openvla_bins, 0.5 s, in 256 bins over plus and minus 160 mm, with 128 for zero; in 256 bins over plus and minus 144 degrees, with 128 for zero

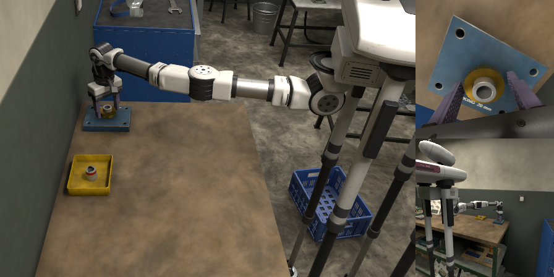R -359 -101 1501, -7 78 63, -70 41 -58, 68. Base. Camera 930, 8 -78 -62

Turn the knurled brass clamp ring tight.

128 128 128 128 128 128 71 128 128 128
